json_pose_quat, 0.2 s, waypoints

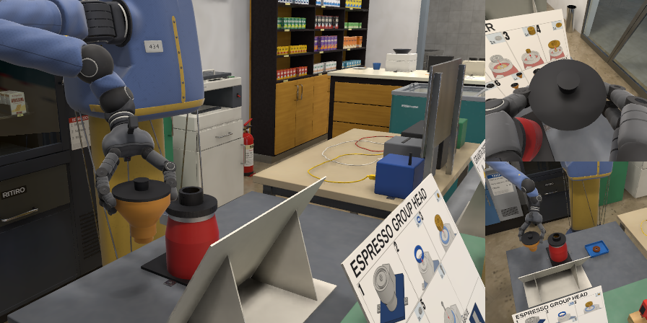R 766 -530 246, 70 -25 -67, -33 -94 0, 105, tips 0 -64 177, 15 65 178, -15 62 178. Base. Camera 1568 -1038 588, -68 68 -28, 71 71 0
{"arm": {"position": [0.766, -0.530, 0.246], "rotation": [0.067, 0.900, -0.155, 0.402], "gripper": 0.105, "thumb": [0.000, -0.064, 0.177], "index": [0.015, 0.065, 0.178], "middle": [-0.015, 0.062, 0.178]}, "base": [0.000, 0.000, 0.000]}

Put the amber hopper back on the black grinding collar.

{"arm": {"position": [0.757, -0.507, 0.301], "rotation": [0.044, 0.908, -0.104, 0.404], "gripper": 0.090, "thumb": [0.000, -0.015, 0.168], "index": [0.015, 0.022, 0.173], "middle": [-0.015, 0.021, 0.172]}, "base": [0.000, 0.001, 0.000]}
